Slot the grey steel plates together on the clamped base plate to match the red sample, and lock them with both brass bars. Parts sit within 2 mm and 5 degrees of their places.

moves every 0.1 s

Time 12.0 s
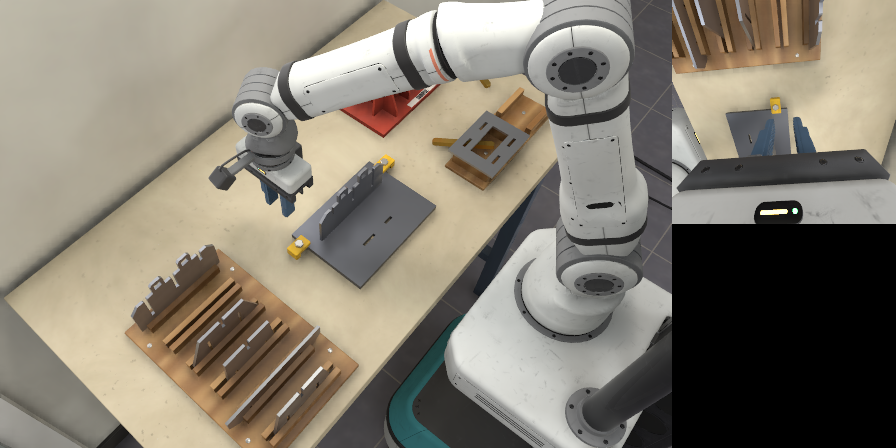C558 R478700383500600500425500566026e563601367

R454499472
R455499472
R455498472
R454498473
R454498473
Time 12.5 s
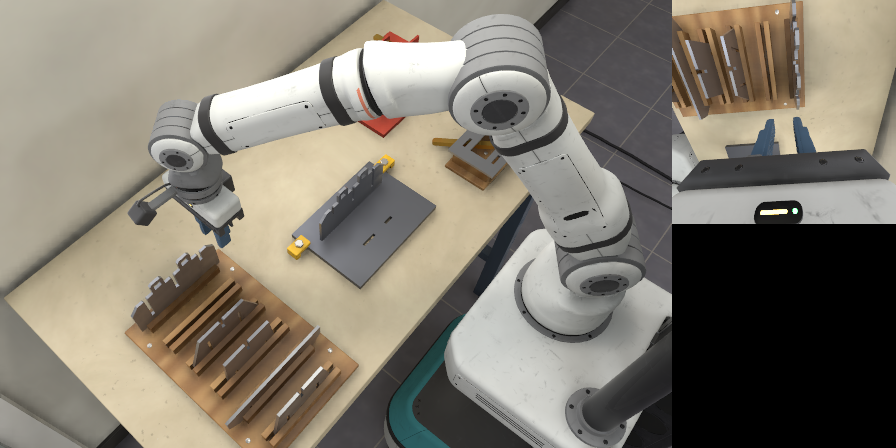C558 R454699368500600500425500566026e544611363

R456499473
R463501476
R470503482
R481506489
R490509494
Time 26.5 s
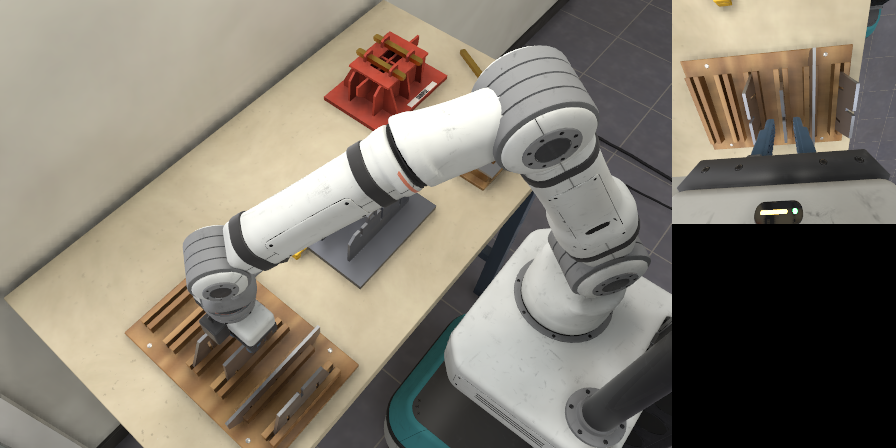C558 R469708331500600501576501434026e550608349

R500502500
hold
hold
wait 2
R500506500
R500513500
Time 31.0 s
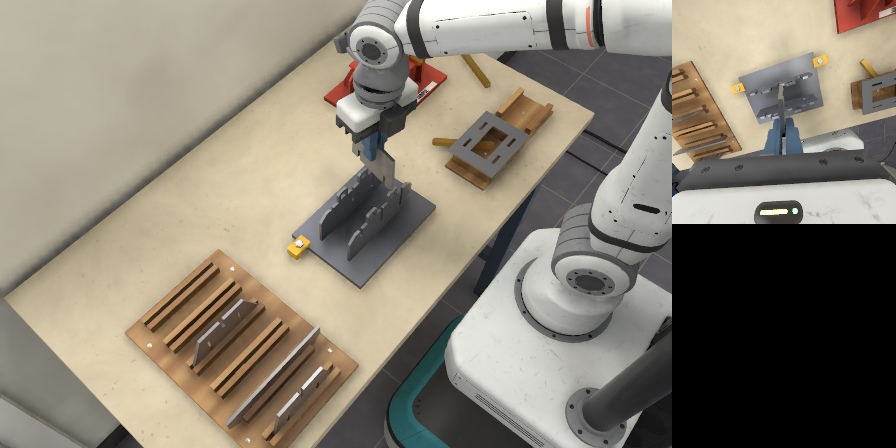C558 R519682398500600500578500562005e598594361

R522512531500482500500
R517524523500486500500
R510531515501491500500
R504531508501496499500
R502525503
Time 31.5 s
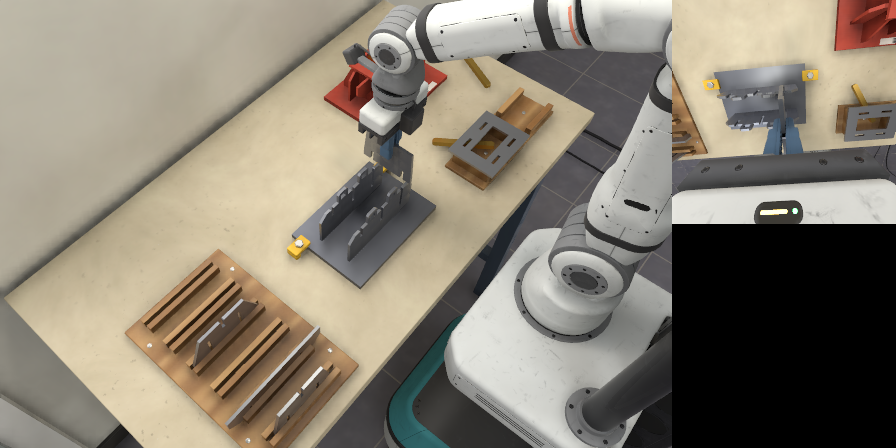C558 R525696407500600500566500575005e595594363

R501518501
R500511500
R500507500
hold
R500500500
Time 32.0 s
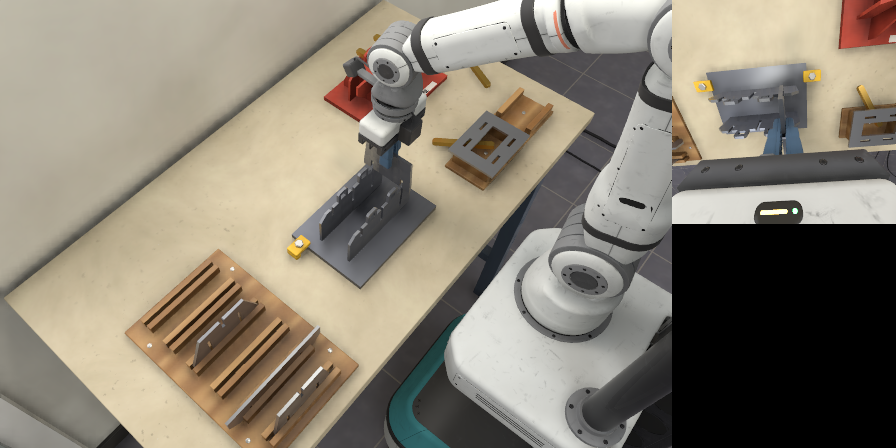C558 R525701407500600500566500575005e592594365

R500499500
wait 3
R500502500
R500505500500500501500
R501508500
R501509499
R500511499
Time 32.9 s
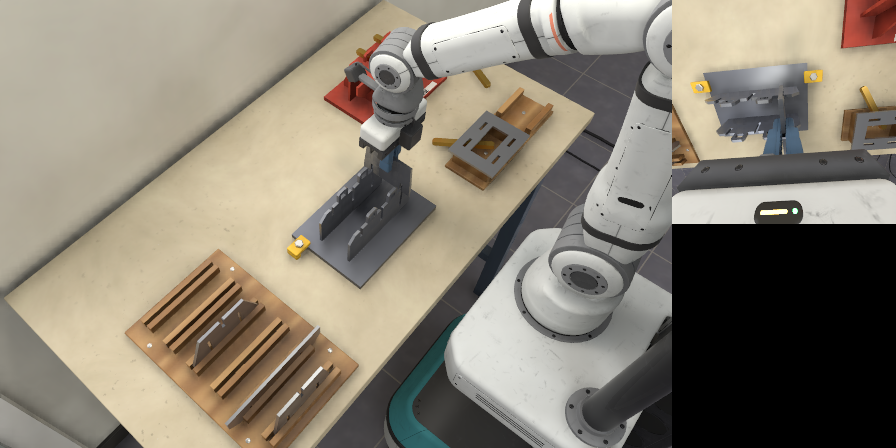C558 R525704407499600500566500575005e591594365

R500512500
R500512500
R501511500
R500514500
R500518500
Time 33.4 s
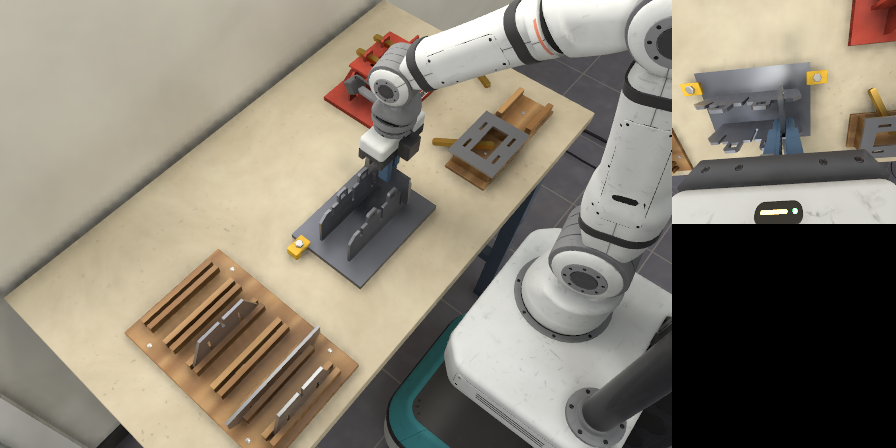C558 R525711407499600500566500575005e587595368

R500519500
R501518499
R501514499
R500509500
R500504500
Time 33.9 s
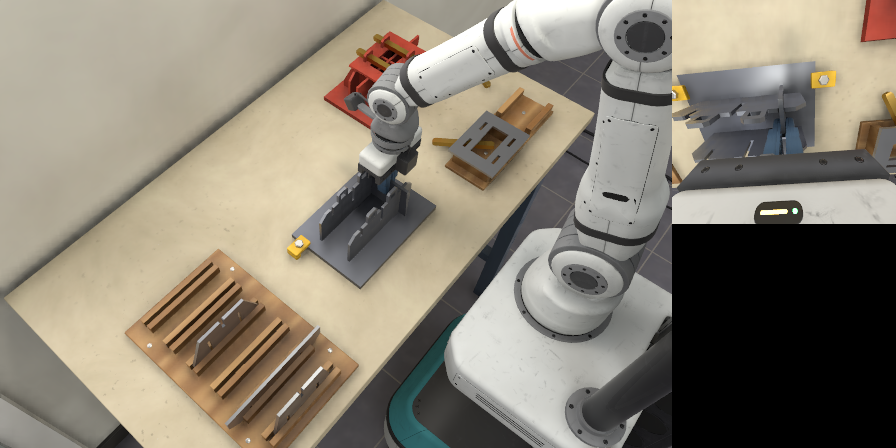C558 R525720407499600501566500575005e582596371

hold
hold
R500501500500500500521
hold
hold
hold
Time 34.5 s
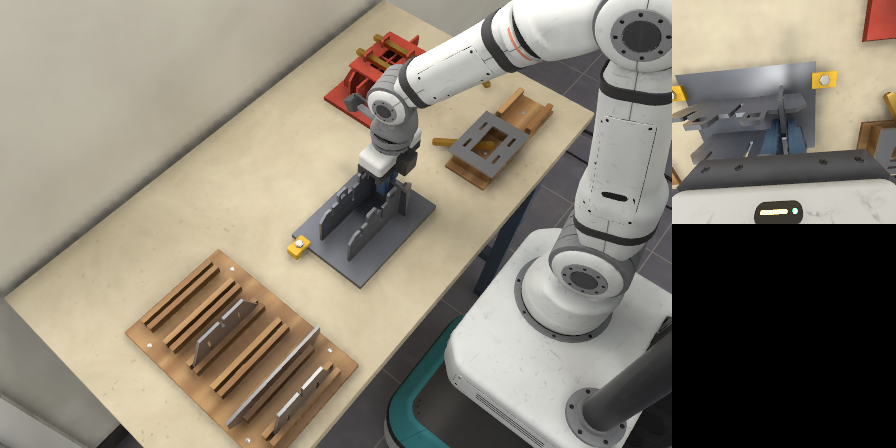C558 R525720407499600501566500575014e581596372

hold
R501499499
hold
hold
hold
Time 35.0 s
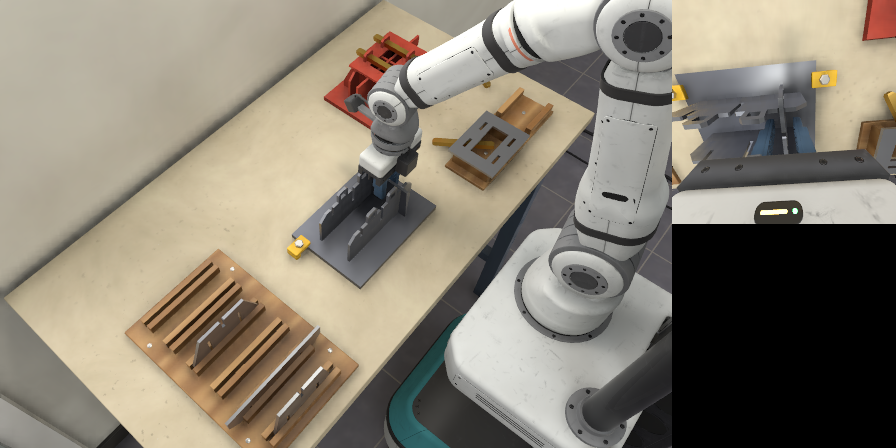C558 R525720407499600501566500575026e582596371

R500491500
R499480499500499500500
R498466496500497500500
R496458490500495500500
R492458479500490500500
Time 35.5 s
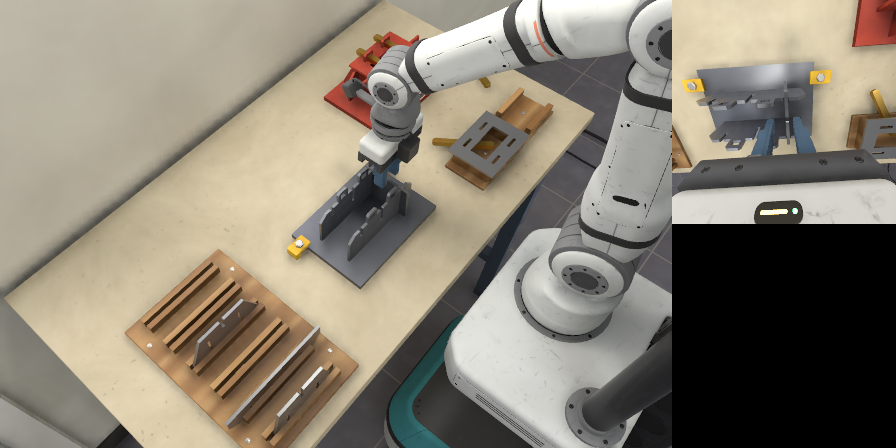C558 R524708405499600501563500578026e590595366

R488465469500485500500
R486479463499482500500
R485491461499481500500
R485498460500481500500
R484501459500480500500
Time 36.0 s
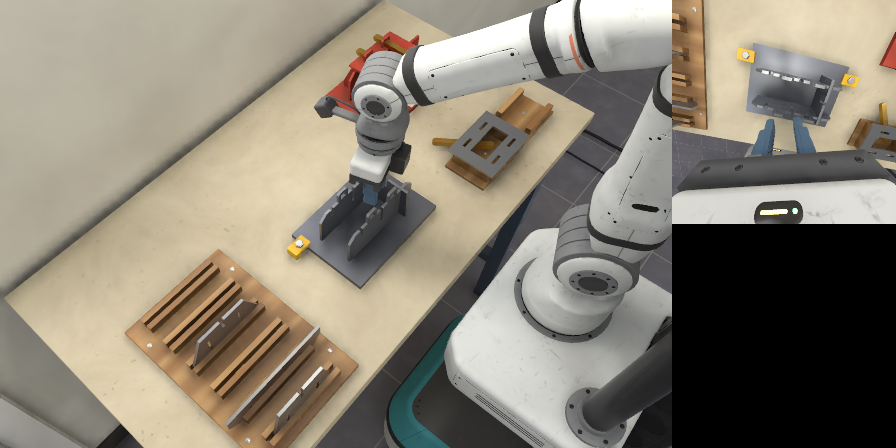C558 R518697387499600501536500593026e595594361

R484502459499480500500
R484503459499480500500
R485503459499480500500
R485504459499480500500
R484505459499481500500
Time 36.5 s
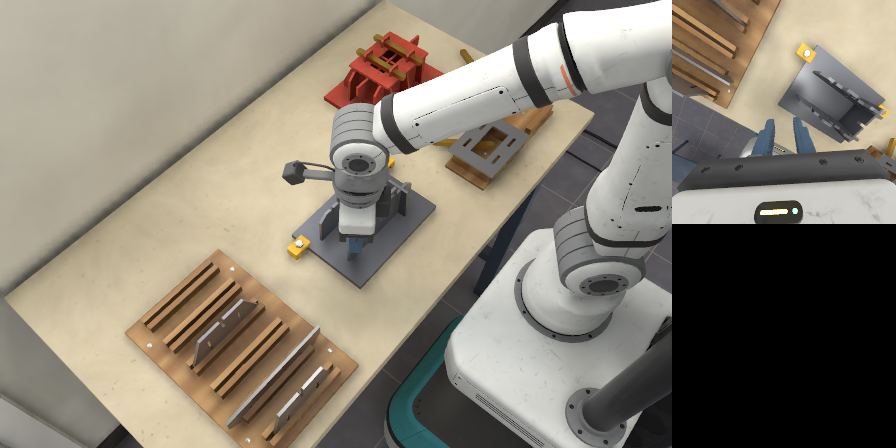C558 R510698365499600500501500600026e591594360

R484505459499481500500
R485505459499480500500
R485505459500480500500
R484506459500480500500
R484506459499480500500
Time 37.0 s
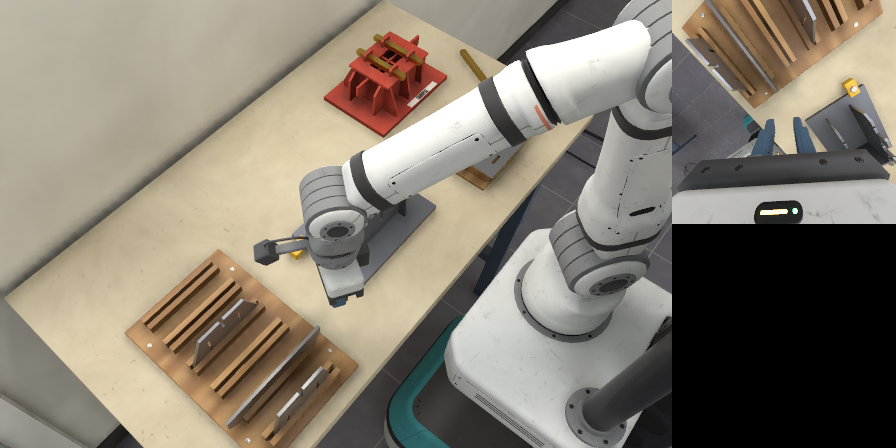C558 R501701344500600501466499594026e581596356

R485506460499481501500
R485505460499481501500
R485505459499480500500
R485506460499481500500
R487506464500483500500
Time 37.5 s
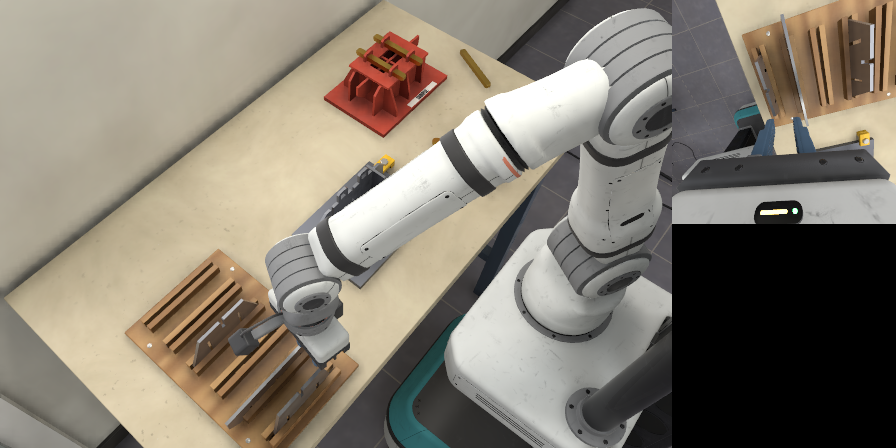C558 R493704323500600500436500577026e570599349

R489506470500486500500
R492509480499490500500
R496512490499495500500
R499509496
R500505499
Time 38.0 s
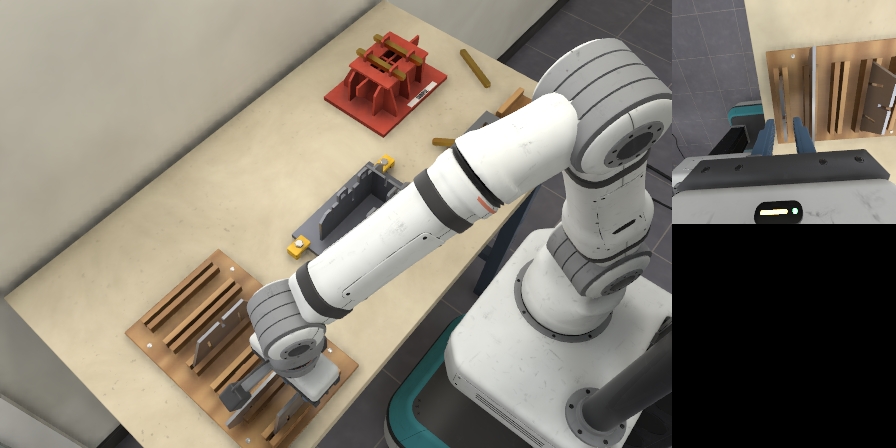C558 R490708313500600500425500566026e563602344

R500502500
hold
hold
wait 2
R500506500
R500513499500499501500
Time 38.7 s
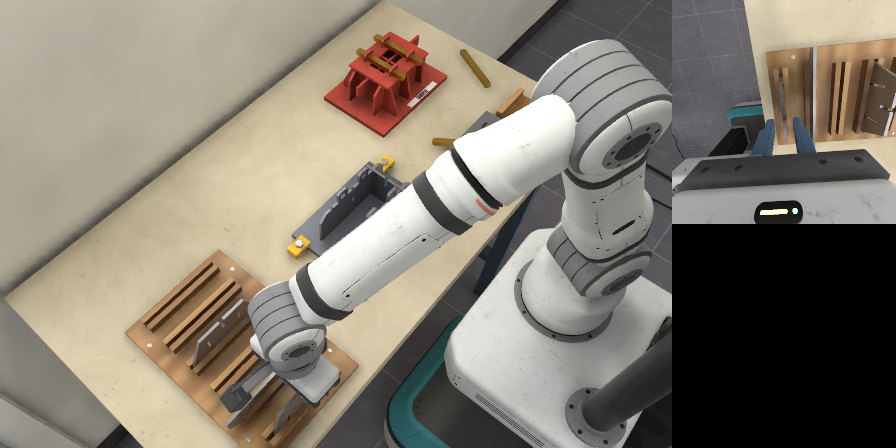C558 R490710313500600499425500566026e563602344

R500520499
R501522500
R501520500
R500515500
R500508500
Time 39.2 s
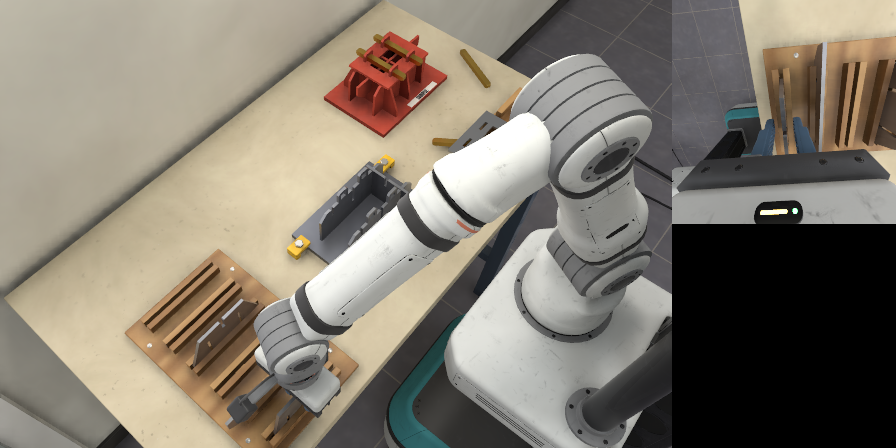C558 R490719313499600500424500565026e558605342

hold
hold
R500500500500500500474
R500500500
hold
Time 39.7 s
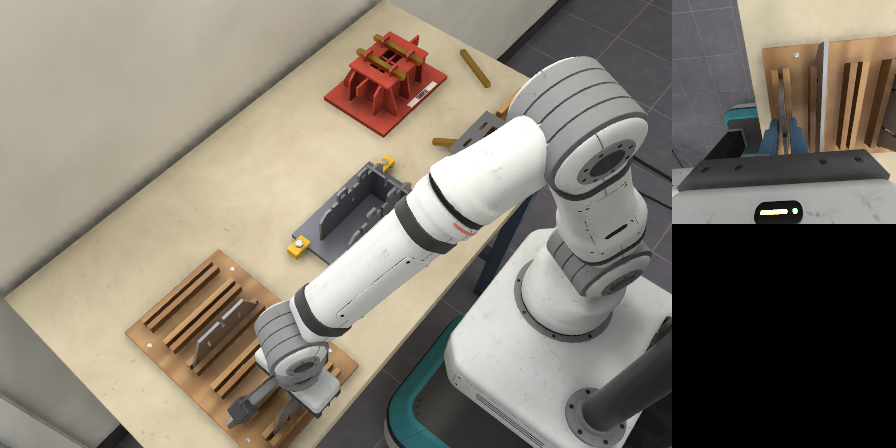C558 R490720313499600500424500565009e558605342

hold
hold
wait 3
R500491500
R501482502500501500500
R504475510500506500500
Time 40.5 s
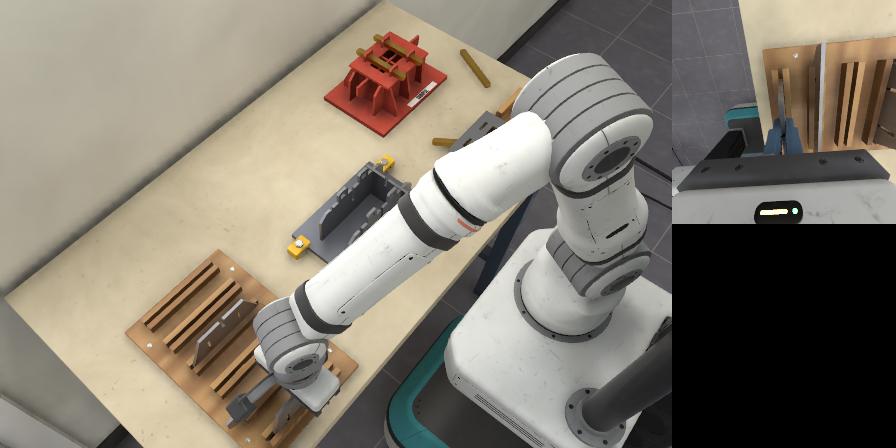C558 R490717313499600500425500566005e560604343

R506473521500511500500
R509476530500516500500
R511480535500519500500
R511482536500520500500
R511482536501520500500
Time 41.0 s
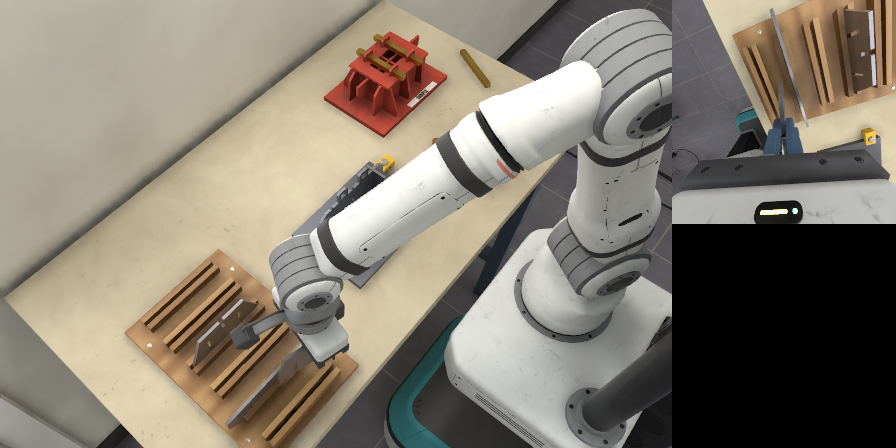C558 R495706328499600499446500584005e571598351

R512482537501519500500
R512482537500519500500
R511482537500520499500
R511482536500520499500
R511482536501520500500
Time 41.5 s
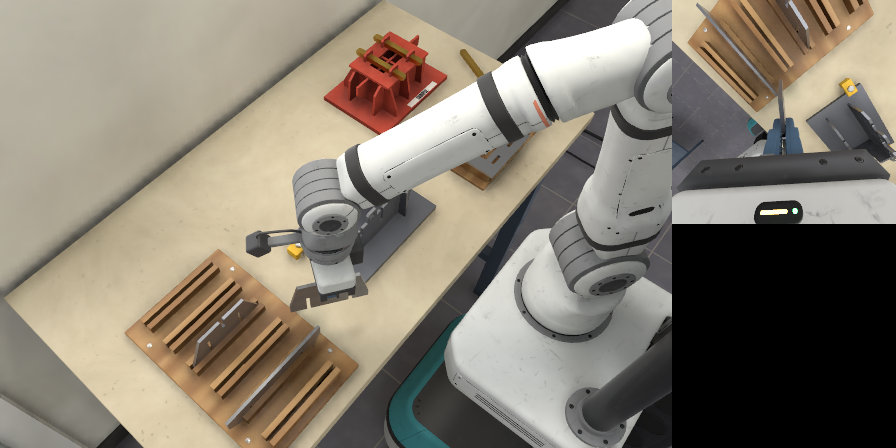C558 R501697348499600499479500598005e583595358

R512482537501520500500
R512482537501520500500
R510483537500520500500
R511482536500519500500
R511482536500519500500
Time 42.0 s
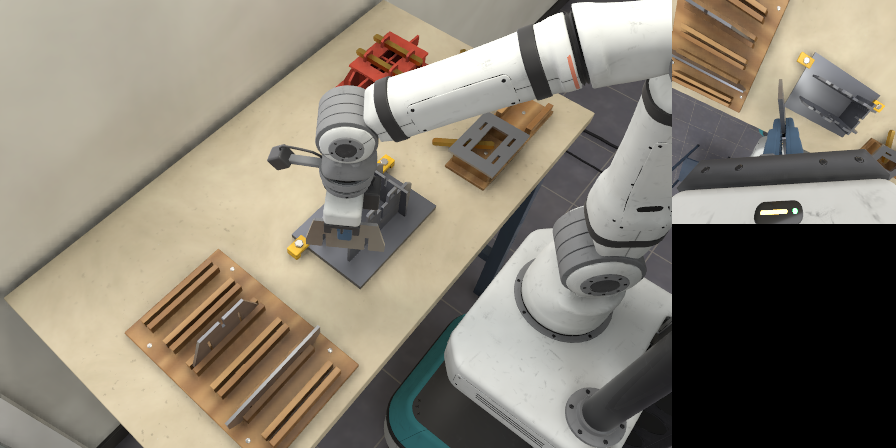C558 R507688367499600500515500599005e593594360

R511482537501520500500
R511483537501520500500
R511486537501520500500
R511491536500519500500
R509502534500518500500
